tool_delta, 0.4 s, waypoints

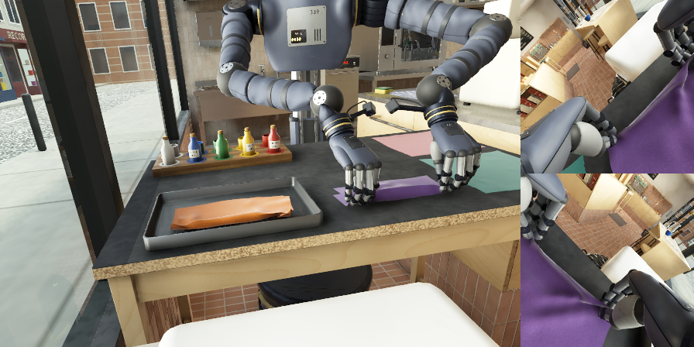R 195 290 612, 1 100 -5, 38 -5 -92, 0, tips 15 39 125, 21 54 126, 3 53 126, -13 51 122, -28 53 110. L 381 288 643, 1 100 -6, -1 6 100, 0, tips 15 -37 125, 22 -51 126, 4 -50 126, -12 -47 122, -27 -49 109. Base. Camera 311, -2 34 94, 100 7 0

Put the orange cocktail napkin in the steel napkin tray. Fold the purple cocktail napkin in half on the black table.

R500506503500500500519t500488499i500512499m501514499r500515500l500514500 L500500500t501487496i499509497m500504498r500500500l500500500
